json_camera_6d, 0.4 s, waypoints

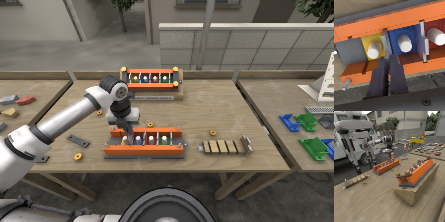R -161 87 559, 0 70 71, 100 -1 1, 5. Base. Head 0 45. Camera 572, 0 -71 -71
{"arm": {"position": [-0.161, 0.087, 0.559], "rotation": [-0.010, -0.711, 0.703, 1.000, -0.007, 0.007], "gripper": 0.005}, "base": [0.000, 0.000, 0.000], "head": [0.000, 0.786]}

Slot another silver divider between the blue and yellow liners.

{"arm": {"position": [-0.161, 0.094, 0.566], "rotation": [-0.010, -0.711, 0.703, 1.000, -0.007, 0.008], "gripper": 0.000}, "base": [0.000, 0.000, 0.000], "head": [0.000, 0.786]}
